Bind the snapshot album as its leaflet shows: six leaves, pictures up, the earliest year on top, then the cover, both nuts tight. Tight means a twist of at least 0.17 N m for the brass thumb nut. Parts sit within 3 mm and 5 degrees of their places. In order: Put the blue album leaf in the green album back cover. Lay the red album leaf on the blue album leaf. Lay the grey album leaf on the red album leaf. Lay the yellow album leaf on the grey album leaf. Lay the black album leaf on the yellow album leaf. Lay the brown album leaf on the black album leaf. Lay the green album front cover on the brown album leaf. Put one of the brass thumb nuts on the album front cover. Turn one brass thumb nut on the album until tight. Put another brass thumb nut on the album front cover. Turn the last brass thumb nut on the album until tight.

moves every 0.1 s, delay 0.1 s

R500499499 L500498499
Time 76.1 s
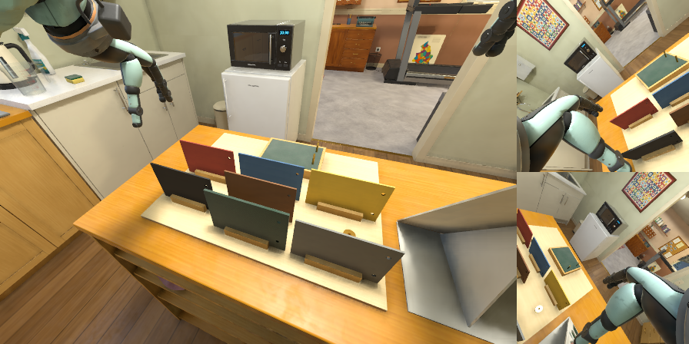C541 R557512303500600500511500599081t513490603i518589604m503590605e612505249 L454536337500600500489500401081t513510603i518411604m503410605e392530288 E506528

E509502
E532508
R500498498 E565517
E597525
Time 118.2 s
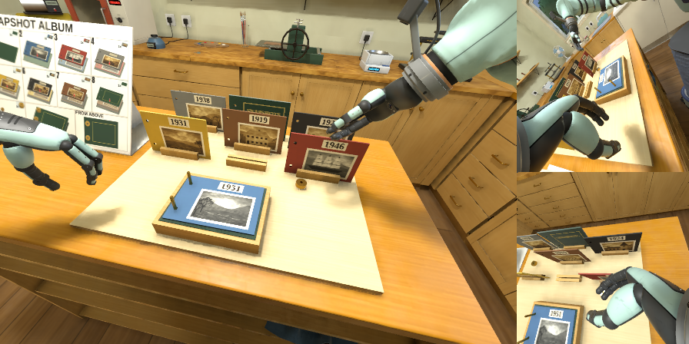C541 R536542332417552481527569568028t513519604i520560605m505559605e616532277 L429560312500600500409500459036t513485604i520437605m506436605e375543245 E490523

R518494504517498499500
R519495504517498499500
R519497504517498499500
R519497504517499499500
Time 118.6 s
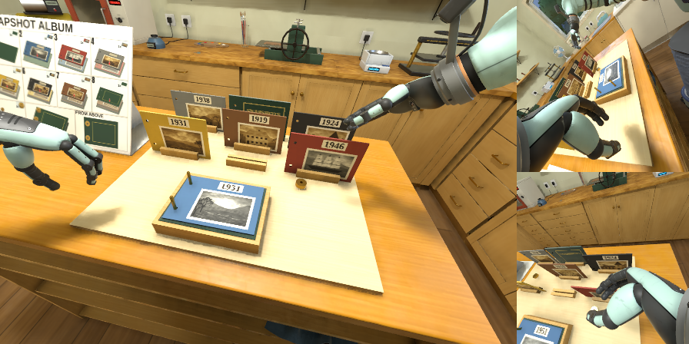C541 R544541335418557492526548584028t513519604i520560605m505559605e622531268 L429560312500600500409500459036t513485604i520437605m506436605e375543245 E490523

R519498504517499499500
R518499504517498498500
R516501504517498498500
R513507505517498499500
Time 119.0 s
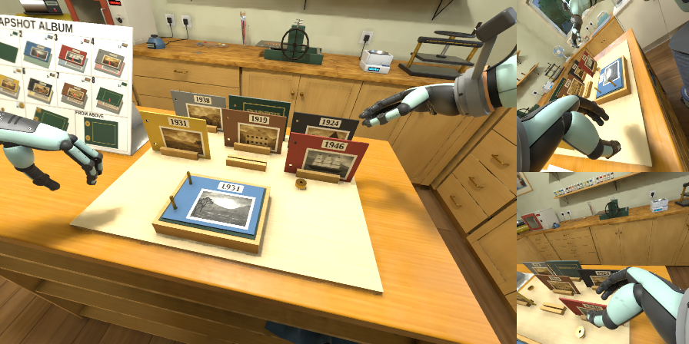C541 R553541339420559507524521595028t513519604i520560605m505559605e627527254 L429560312500600500409500459036t513485604i520437605m506436605e375543245 E490523

R510513506517498499500
R504517505514499499500
R498518503510499500500
R498511501506499500500
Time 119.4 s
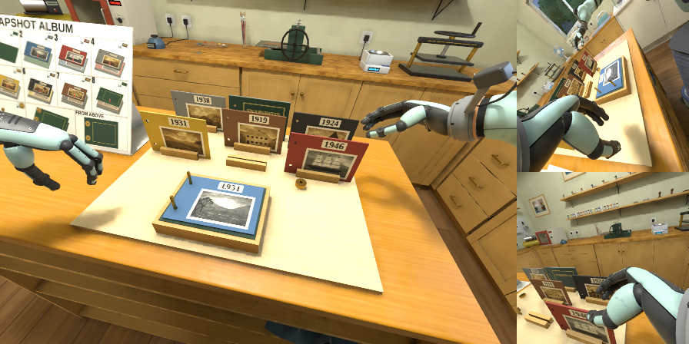C541 R556548341420558517522501598028t513519604i520560605m505559605e627525249 L429560312500600500409500459036t513485604i520437605m506436605e375543245 E490523

hold
hold
hold
hold
R497506500t500503500i500497500m500498500
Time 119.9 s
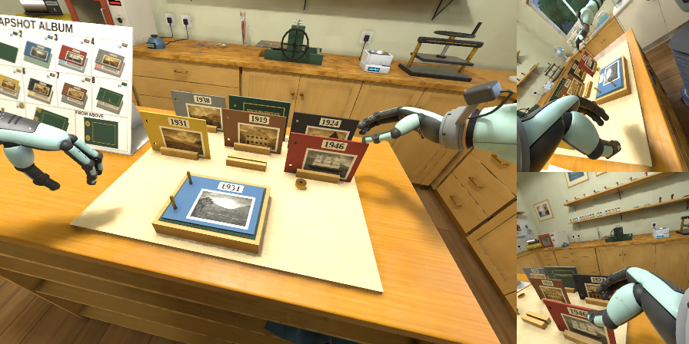C541 R555550342420557518521498598028t513519604i520560605m505559605e627525249 L429560312500600500409500459036t513485604i520437605m506436605e375543245 E490523

R495513500t500505500i500495500m500495500
R495516500t500505500i500495500
R495516500500501500500t500505500i500495500m500495500
R495516499t500504500i500495500m500495500
